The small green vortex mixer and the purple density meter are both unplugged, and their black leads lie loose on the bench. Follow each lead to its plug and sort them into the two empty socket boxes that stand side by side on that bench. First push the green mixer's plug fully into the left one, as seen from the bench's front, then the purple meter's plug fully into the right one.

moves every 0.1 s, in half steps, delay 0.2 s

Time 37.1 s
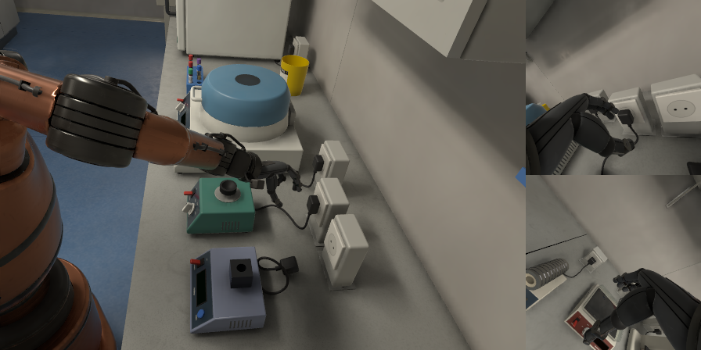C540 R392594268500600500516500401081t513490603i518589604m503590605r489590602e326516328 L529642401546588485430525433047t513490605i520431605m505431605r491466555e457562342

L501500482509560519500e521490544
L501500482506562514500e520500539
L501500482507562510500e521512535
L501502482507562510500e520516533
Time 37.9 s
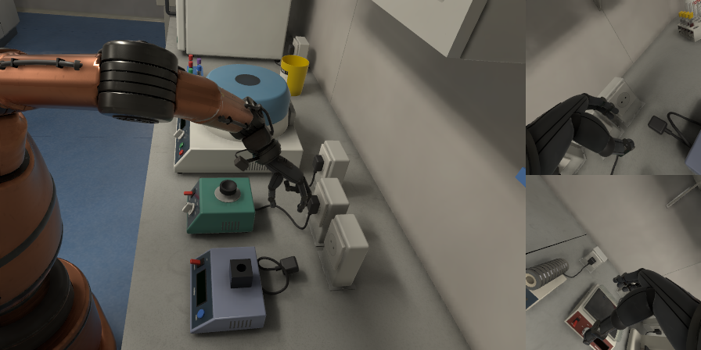C540 R392594268500600500516500401081t513490603i518589604m503590605r489590602e326516328 L528641392504597476402509519047t513490605i520431605m505431605r491466555e465559359

L510522480509564498500
L511524478511562497500
L511526478511562497500
L511526478513562498500
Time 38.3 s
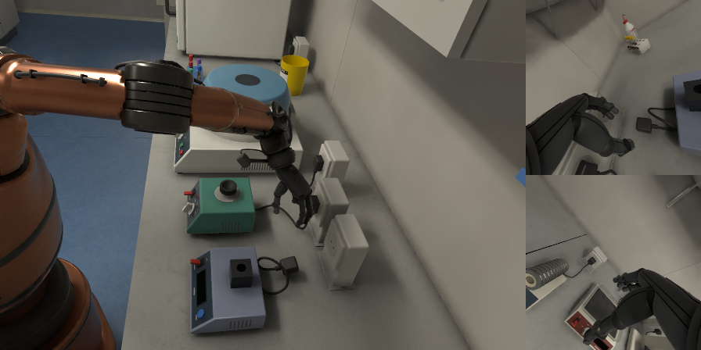C540 R392594268500600500516500401081t513490603i518589604m503590605r489590602e326516328 L530646388494598482422506562047t513490605i520431605m505431605r491466555e469568365

L511526478514558496500
L508522479514550496500
L506518485511540497500
L503512490509526498500
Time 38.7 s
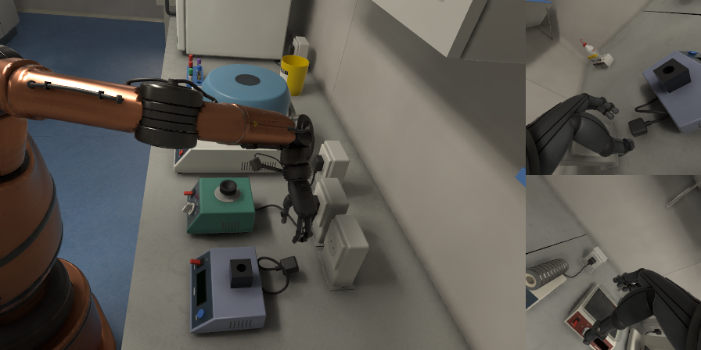C540 R392594268500600499516499401081t513490603i518589604m503590605r489590602e326516328 L532651384491599496457500591047t513490605i520431605m505431605r491466555e471577370

L502504494504514499500
hold
hold
L502512494501498498500t500501500i500498500m500498500
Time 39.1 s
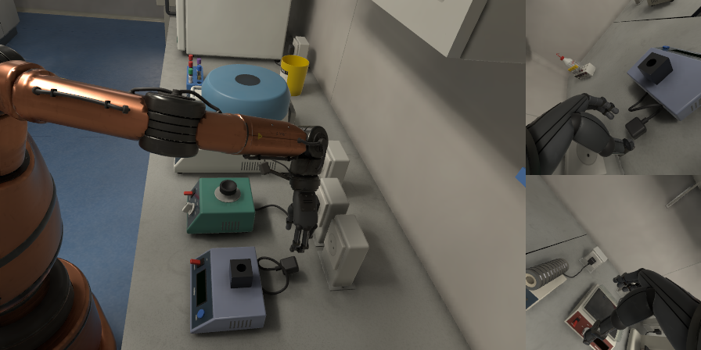C540 R392594268500600499516499401081t513490603i518589604m503590605r489590602e326516328 L533654381492600504478494597047t513490605i520431605m505431605r491466555e472582372

L503528488501498496500
L505548483501498496500i500499500
L505560483501500496500t500501500
L503560488501500496500
